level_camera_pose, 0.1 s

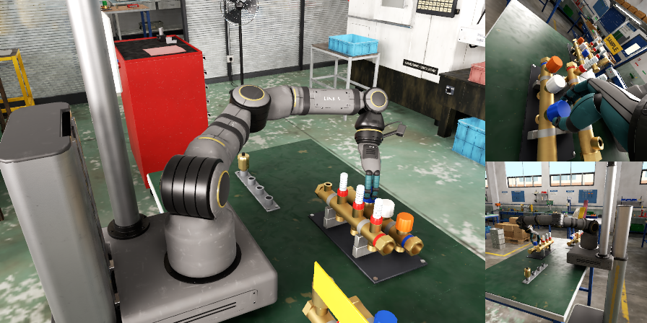R 289 517 821, 1 100 0, -26 0 -97, 27, tips 11 17 104, 20 57 105, 5 57 105. Base. Camera 620, -2 46 89, 100 4 0
R572629455501600500474500403027t500500500i500500500m500500500 B500500500

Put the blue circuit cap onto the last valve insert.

R572629455500600500473500404012t503525492i498488496m500487495
